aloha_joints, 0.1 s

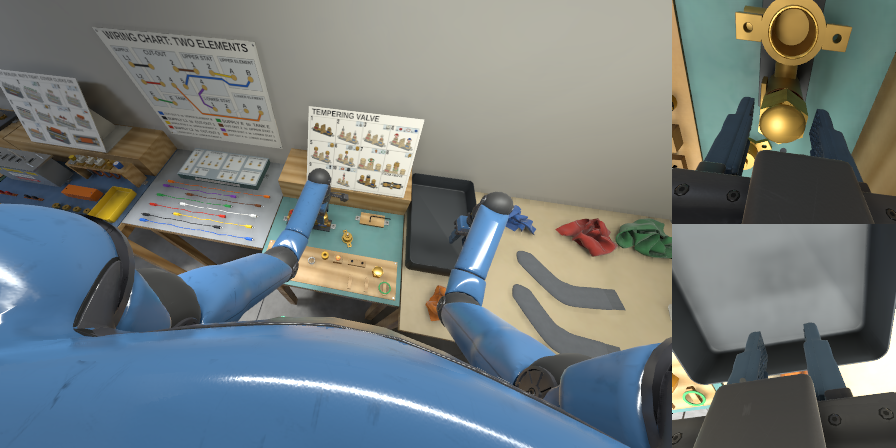R joints 18 20 87 0 -107 -18, 530 -361 141, 0 0 -100, 0 -100 0, 36. L joints -6 24 69 0 -94 92, 579 160 82, 0 0 -100, 100 -7 0, 52. Torso joints 758. Base. Head 11 60. Camera 96 12 882, 49 9 -87, 19 -98 0
[-0.110, 0.424, 1.210, 0.001, -1.635, 1.608, 0.56, 0.312, 0.348, 1.516, 0.000, -1.866, -0.311, 0.38, 0.758, 0.000, 0.000, 0.000, 0.188, 1.050]

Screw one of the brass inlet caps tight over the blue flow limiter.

[-0.109, 0.424, 1.210, 0.002, -1.635, 2.070, 0.56, 0.312, 0.348, 1.516, 0.000, -1.866, -0.311, 0.38, 0.758, 0.000, 0.000, 0.000, 0.187, 1.050]
